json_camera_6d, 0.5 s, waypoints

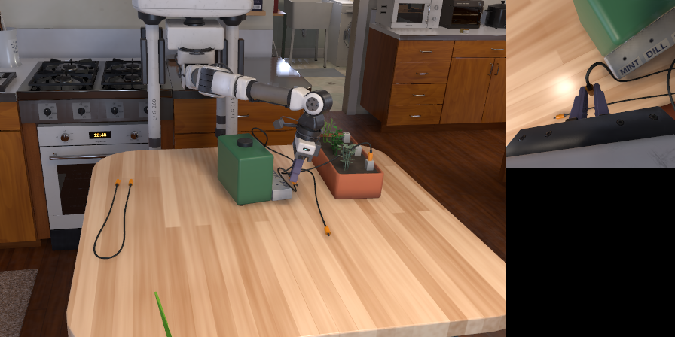R 115 21 1527, -26 88 39, 2 -40 92, 12. Base. Camera 737, 4 -92 -40
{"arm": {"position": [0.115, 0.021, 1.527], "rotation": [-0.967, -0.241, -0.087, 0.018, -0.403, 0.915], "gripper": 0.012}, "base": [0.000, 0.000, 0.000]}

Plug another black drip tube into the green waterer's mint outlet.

{"arm": {"position": [0.099, -0.001, 1.573], "rotation": [-0.733, -0.328, -0.596, -0.477, -0.376, 0.794], "gripper": 0.000}, "base": [0.000, 0.000, 0.000]}
